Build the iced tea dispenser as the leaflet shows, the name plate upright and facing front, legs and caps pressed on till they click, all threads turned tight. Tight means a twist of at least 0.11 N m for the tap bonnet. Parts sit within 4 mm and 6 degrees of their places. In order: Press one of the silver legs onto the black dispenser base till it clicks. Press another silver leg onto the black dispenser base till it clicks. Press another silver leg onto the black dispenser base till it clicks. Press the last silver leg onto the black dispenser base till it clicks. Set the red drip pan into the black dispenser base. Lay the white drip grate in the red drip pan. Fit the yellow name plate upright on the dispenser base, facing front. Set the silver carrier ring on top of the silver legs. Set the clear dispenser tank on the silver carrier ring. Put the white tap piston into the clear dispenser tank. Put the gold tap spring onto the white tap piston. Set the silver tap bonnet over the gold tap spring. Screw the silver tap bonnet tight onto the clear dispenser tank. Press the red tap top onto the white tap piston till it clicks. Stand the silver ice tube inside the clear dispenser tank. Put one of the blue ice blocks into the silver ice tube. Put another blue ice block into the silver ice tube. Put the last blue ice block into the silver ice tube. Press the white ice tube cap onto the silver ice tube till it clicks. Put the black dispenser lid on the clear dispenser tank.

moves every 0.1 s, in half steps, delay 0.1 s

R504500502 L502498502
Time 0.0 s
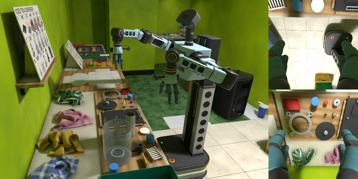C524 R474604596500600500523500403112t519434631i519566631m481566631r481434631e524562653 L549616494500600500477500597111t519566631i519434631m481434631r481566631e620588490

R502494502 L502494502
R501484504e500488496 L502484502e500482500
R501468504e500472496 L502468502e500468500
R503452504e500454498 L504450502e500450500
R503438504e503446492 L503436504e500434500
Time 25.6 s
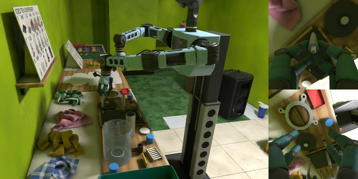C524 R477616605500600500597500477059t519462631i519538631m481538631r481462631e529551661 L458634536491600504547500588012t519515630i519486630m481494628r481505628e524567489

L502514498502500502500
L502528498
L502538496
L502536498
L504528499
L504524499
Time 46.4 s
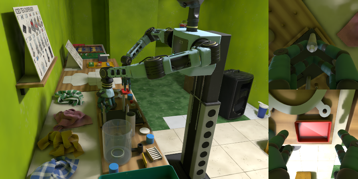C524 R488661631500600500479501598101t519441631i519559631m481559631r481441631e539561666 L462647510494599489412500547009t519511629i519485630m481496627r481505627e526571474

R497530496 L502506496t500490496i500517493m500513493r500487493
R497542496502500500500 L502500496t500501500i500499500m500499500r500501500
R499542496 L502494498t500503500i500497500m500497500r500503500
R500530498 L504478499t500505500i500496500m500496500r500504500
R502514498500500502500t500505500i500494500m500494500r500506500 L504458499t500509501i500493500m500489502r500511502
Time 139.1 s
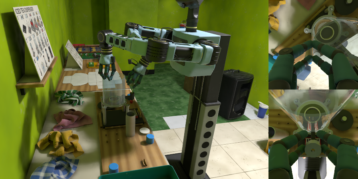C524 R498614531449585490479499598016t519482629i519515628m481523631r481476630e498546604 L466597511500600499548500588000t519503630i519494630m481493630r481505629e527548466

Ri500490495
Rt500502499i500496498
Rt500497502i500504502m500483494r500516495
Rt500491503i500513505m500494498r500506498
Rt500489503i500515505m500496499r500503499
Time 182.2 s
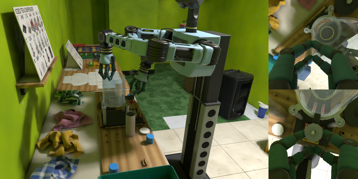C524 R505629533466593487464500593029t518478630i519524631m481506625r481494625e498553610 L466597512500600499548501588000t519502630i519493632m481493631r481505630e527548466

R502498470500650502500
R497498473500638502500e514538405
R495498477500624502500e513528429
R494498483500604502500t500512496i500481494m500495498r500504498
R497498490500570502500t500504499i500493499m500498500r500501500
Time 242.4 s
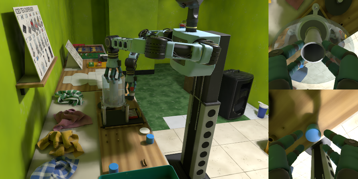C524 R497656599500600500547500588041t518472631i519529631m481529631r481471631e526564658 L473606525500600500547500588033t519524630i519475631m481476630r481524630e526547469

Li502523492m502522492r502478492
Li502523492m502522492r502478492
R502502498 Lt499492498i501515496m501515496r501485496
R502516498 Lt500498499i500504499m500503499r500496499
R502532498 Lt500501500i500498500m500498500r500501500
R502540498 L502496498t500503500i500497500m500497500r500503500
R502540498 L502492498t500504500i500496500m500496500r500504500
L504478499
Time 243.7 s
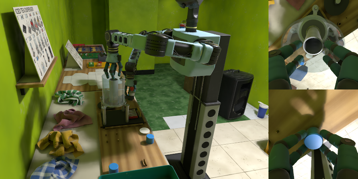C524 R497664598500600500547500588024t518481632i519521632m481521632r481480631e524566656 L473597525500600500547500588044t519530630i519470631m481470631r481530631e527543469

Rt500509496i500488495m500488496r500510496 L591454463t500495500i500508499m500508499r500492499
R502496498t500514495i500481492m500481493r500517493 L613496453t500500501i500501500m500501500r500499500
R500480498t500515494i500479491m500479491r500519492 L621532446t500500501r500501501
R499458494t500514495m500480492 L624554445i500498501
R490432487 L616570440m500499501
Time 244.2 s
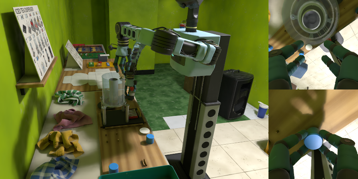C524 R497663598500600500547500588021t519482631i519519631m481519631r481482630e524566656 L489589518499600500547500588041t519530631i519472631m481472630r481528631e534538455

R481408475 L607582437
R468392462 L595592431e560534423
R458382450 L582600425
R451378442 L570606422
R447376437e452462462 L558610421
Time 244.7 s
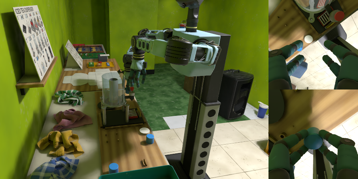C524 R492646594500600500547500588020t519482631i519519631m481519631r481482630e524562657 L509605506499600500547500588041t519529631i519471631m481471631r481529631e545545438

R446378435 L550612422
R446378435 L542612421
R448380435 L536614420
R450380431 L532614419
R452382428 L532616419
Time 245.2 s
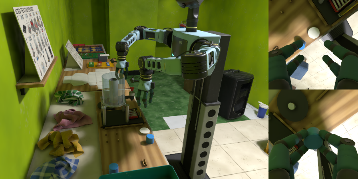C524 R481622581500600500547500588020t519482631i519519631m481519631r481482630e515555649 L518627490500600500547500588041t519529631i519471631m481471631r481529631e559555427

R457386420 L530614419
R463390411e454452416 L529606425
R470394404 L526594433
R481400395 L521574446
R490408388 L517554462
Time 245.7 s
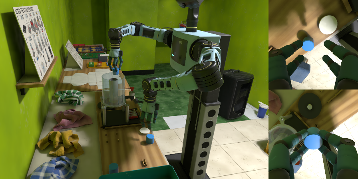C524 R473602567500600500547500588020t519482631i519519631m481519631r481482630e505546634 L523647476500600500547499588041t519529631i519471631m481471631r481529631e570562423

R501420379 L511530479
R507430374t499513495i501480492m501481492r501518493
R514446367i501480492m501481492r501518493
R518468371i501480492m501481492r501518493 L502500500
R518508389i501480492m501481492r501518493
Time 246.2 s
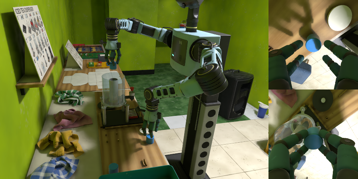C524 R471584541500600501547499588020t519482631i519519631m481519631r481482630e500538611 L525656469500600500547500588041t519529631i519471631m481471631r481529631e572564422

R514542419i501480492m501481492r501518493
R508558455i501480492m501481492r501518493
R502554482i502480492m502481492r502518493
R502538498i502480492m502481492r502518493
Ri502480492m502481492r502518493
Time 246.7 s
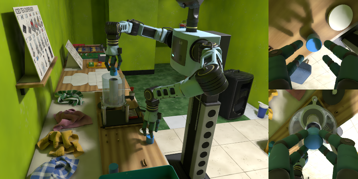C524 R473590525500600501547499588020t519482631i519519631m481519631r481482630e499541597 L525656469500600500547500588041t519529631i519471631m481471631r481529631e572564422

Ri502480492m502481492r502518493
Ri502480492m502481492r502518493
Ri502480492m502481492r502518493
Ri502480492m502481492r502518493
Ri502480492m502481492r502518493
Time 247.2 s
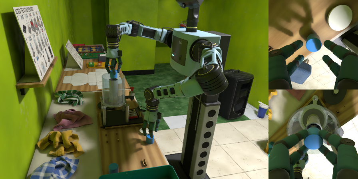C524 R473592525500600500547500588020t519482631i519519631m481519631r481482630e499542597 L525656469500600500547500588041t519529631i519471631m481471631r481529631e572564422

Ri502480492m502481492r502518493
R501498504i502480492m502481492r502518493 L500498504
R501498506t498513495i502480492m502481492r502518493 L499498506e490496503
Ri502480492m502481492r502518493 Le490496503
Ri502480492m502481492r502518493
Ri502480492m502480492r502518493
Ri502480492m502480492r502518493
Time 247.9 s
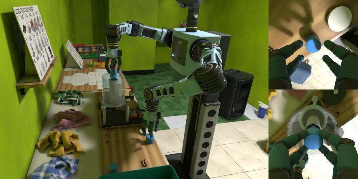C524 R473592525500600500547500588021t519482631i519519631m481519631r481482630e499542597 L525656470500600500547500588041t519529631i519471631m481471631r481529631e572564422

Ri502480492m502480492r502518493
Ri502480492m502480492r502518493
R501500504t499511497i502483494m502483494r502515495
R500504504500500498500t499509497i502486495m502486495r502512496
R500510502i502486495m502486495r502512496
R502516502i503486495m503486495r503513496
R502520502t499510497i503486495m503486495r503513496
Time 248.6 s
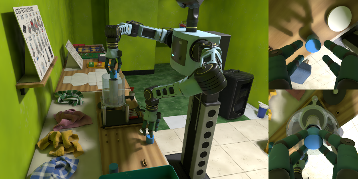C524 R473593525501600500547499588021t518482631i519519631m481519631r481482631e499542597 L525656470500600500547500588041t519529631i519471631m481471631r481529631e571564422

R501524504i503486495m503486495r503513496
R501524504i503486495m503486495r503513495
R501526504i503486495m503486495r503513495
R504526502i503486495m503486495r503513495
R502526502i503486495m503486495r503513495
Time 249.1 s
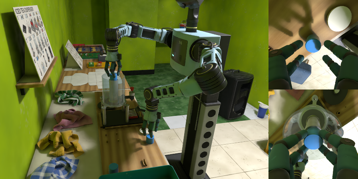C524 R473597525501600500547499588021t518482631i519519631m481519631r481481631e498544597 L525656470500600500547500588041t519529631i519471631m481471631r481529631e571564422

R502520502i503486495m503486495r503513495
R502512502i503486495m503486495r503513495
Ri503486495m503486495r503513495
Ri503486495m503486495r503513495
Ri503486495m503486495r503513495
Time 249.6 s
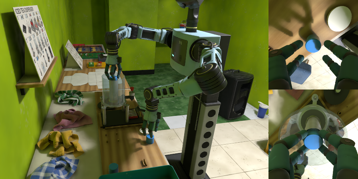C524 R473601525501600500547499588021t518482631i519519631m481519631r481482631e498546597 L525656470500600500547500588041t519529631i519471631m481471631r481529631e571564422

Ri503486495m503486495r503513495
Ri503486495m503486495r503513495
Rt500505499i501493498m501493498r501506498 L502506502
Rt500499500i500499500m500501500r500500501 L502522502
R501496504t500498500i500502500m500502500r500498500 L502534502
Rt500496500i500504500m500504500r500496500 L502542502
R502488502t500494500i500506500m500506500r500494500 L502534502
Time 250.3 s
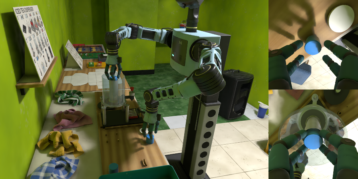C524 R473601525501600500547499588026t519479631i519521631m481521631r481479631e498546597 L525660470500600500547500588041t519529631i519471631m481471631r481529631e570565423

R502474502t500494500i500506500m500506500r500494500e504480499 L502522502
R503448506t500497500i500503500m500503500r500497500e504474499 L502510502t500488500i500512500m500512500r500488500
R504422515e507462507 L502504502
R505420541i500499500 Lt500488500i500512500m500512500r500488500
R506442581 L502500502t500497499i500505498m500505498r500495498
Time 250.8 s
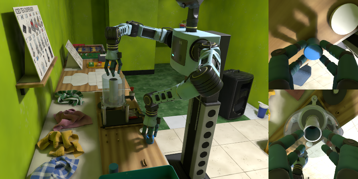C524 R473593526501600500547500588037t519474632i519527631m481526631r481474631e499542598 L525664470500600500547500588024t519520632i519480632m481479632r481521632e569567423

R506478616 Lt500493497i500511495m500512495r500489495
R507514636 Lt499489495i500518492m500519492r500482492
R509538642500500500500 L502490502t499488495i500518492m500519492r500481492
R509552642 L502476502r500482493
R511556640 L499452510t500490496i500517493
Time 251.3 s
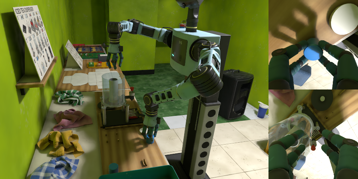C524 R474591548500600500547500588036t519474632i519526631m481526631r481474631e501541617 L525663470500600500547500588019t519518630i519482630m481481631r481519630e569567423

R511558638 L495426522
R511560638 L489402537
R511560640 L485388553
R509560640 L480380564e467462508
R509560638e575526592 L477378574e448458516
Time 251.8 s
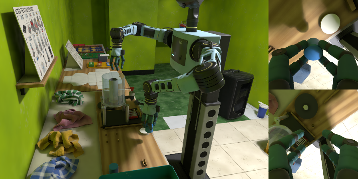C524 R475603575500600499547501588036t519474632i519526631m481526631r481474631e510548642 L523647476500600500547500588019t519518630i519482630m481482631r481519630e570562423

R510558632 L476378578e442458525
R509554624 L476380580e436456530
R509546606 L476380580e433452536
R508534584 L474380581
R507522557 L468380581
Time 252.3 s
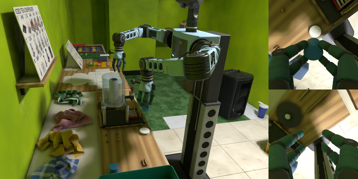C524 R476614600500600499547500588036t519474632i519526631m481526631r481474631e525553658 L518623491500600500547500588019t519518630i519482630m481482631r481519630e559554427

R504512531 L462384580
L452386579
L444390576
L433396572
L421402569
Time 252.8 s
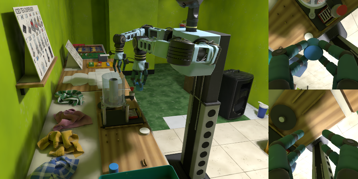C524 R477616606500600500547500588036t519474632i519526631m481526631r481474631e529554661 L508601507500600500547500588019t519518630i519482630m481482631r481519630e546544438

L409412565e445460586
L398422560e448462594
L388434555e449472601
L379450552
L388480545
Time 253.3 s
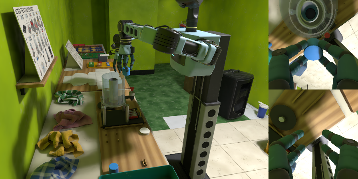C524 R477616606500600500547500588036t519474632i519526631m481526631r481474631e529555661 L489584519501600500547499588019t519518630i519482630m481482631r481519630e534536455

L405520537
L435550524500500504500
R504498499 L465560510
L486550500
L498532498
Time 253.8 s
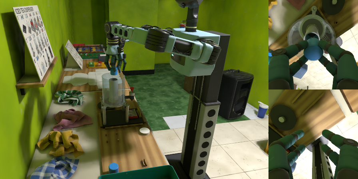C524 R477616606500600500547500588036t519474632i519526631m481526631r481474631e529554661 L473589526501600500547500588019t519518630i519482630m481482631r481519630e527539471

hold
hold
hold
hold
hold
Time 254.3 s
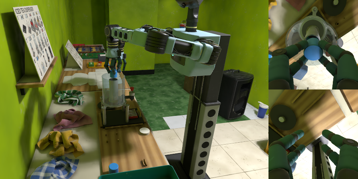C524 R477616606500600500547500588036t519474632i519526631m481526631r481474631e530554661 L473592526500600500547500588019t519518630i519482630m481482631r481519630e527541471

hold
hold
R503498494 L505500495
L505500493
R503498494
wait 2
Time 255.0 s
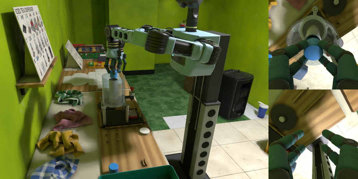C524 R477616605500600500547500588036t519474632i519526631m481526631r481474631e529554661 L473592525500600500547500588019t519518630i519482630m481482631r481519630e527541470

hold
L502500498
L500504498
L500512496500500498500
L502518498
L502524498
L502524498
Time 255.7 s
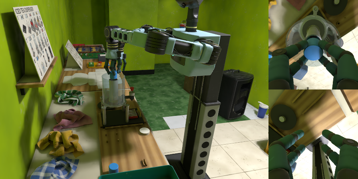C524 R477616605500600500547500588036t519474632i519526631m481526631r481474631e529554661 L473594525501600500547500588019t519518630i519482630m481482631r481519630e527542470

L502526498
L504526499500500502500
L504526499
L504524497
L502516498
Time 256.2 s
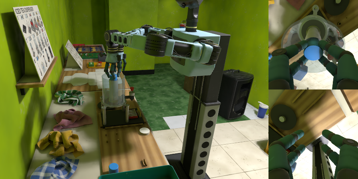C524 R477616605500600500547500588036t519474632i519526631m481526631r481474631e529554661 L473599525501600500547500588019t519518630i519482630m481482631r481519630e526544470

L502508498
hold
hold
hold
Lt499495499i501509497m501509497r501491497
L502496498t500499500i500499500m500499500r500499500
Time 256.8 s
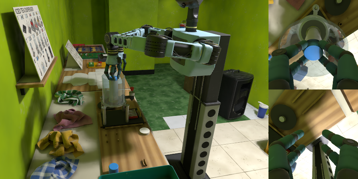C524 R477616605500600500547500588036t519474632i519526631m481526631r481474631e529554661 L473602525500600500547500588019t519518630i519482630m481482631r481519630e526545470

Lt500502500i500498500m500498500r500502500
L504494499t500504500i500496500m500496500r500504500
L504482499t500505500i500496500m500497500r500504500
L503466494t500503500i500497500m500497500r500503500
L500446482500498500500t500502500i500498500r500502500
L494436463500494500500t500502500i500498500m500498500r500502500
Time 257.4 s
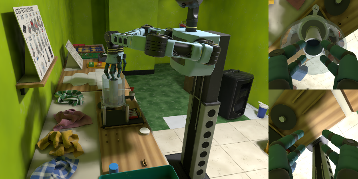C524 R477616605500600500547500588036t519474632i519526631m481526631r481474631e529554661 L473599525500600500547500588030t519523631i519477631m481477631r481523631e526544470

L486450430500488500500t499502500
L478472399500484500500
L475498376500480500500
L472514366500478500500t500504500i500496500m500496500r500504500
L473524362500478500500
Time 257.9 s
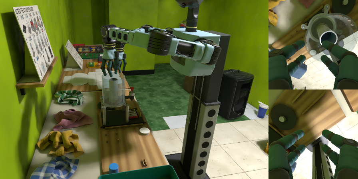C524 R477616605500600500547500588036t519474632i519526631m481526631r481474631e529554661 L469591511500600500540500592034t518525631i519475631m481475631r481525631e529541463

L475530362500478500500
L480534365498478500500
L486540365498478500500
L494544366498480500500
L501548365500480502500
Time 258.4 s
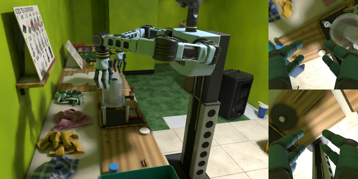C524 R477616605500600500547500588036t519474632i519526631m481526631r481474631e529554661 L464597485501600500526500597041t519529631i519471631m481471631r481529631e534545452

L510554368500478502500
L516560371500478502500e534520454
L525564376498478500500e536524456
L531568379498478500500e535526458
L538570384498478500500e542530457
